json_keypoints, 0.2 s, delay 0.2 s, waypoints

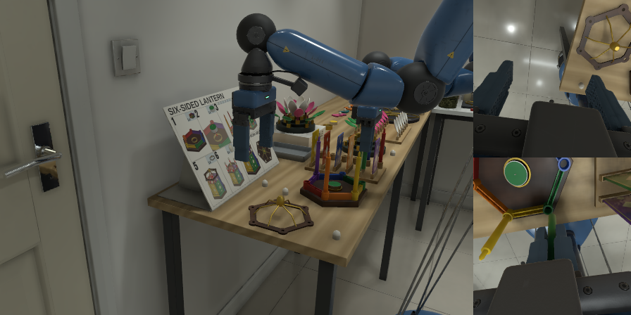R 345 9 145, 0 -1 -100, 0 -100 1, 11. L 483 418 235, 0 0 -100, 0 -100 0, 94. Base. Camera 126 1092 489, 48 -81 -34, -86 -51 0
{"right": {"points": [344.4, 10.0, 265.2, 344.7, 24.6, 145.1, 344.7, -6.3, 145.4]}, "left": {"points": [482.8, 417.9, 354.5, 482.7, 360.9, 234.5, 482.7, 474.9, 234.5]}, "base": [0.0, 0.0, 0.000]}

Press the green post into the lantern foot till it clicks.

{"right": {"points": [341.7, 15.6, 234.8, 342.0, 25.5, 114.8, 341.9, 5.5, 114.8]}, "left": {"points": [482.7, 417.4, 354.9, 482.7, 360.4, 234.9, 482.7, 474.4, 234.9]}, "base": [-0.1, 0.3, 0.000]}
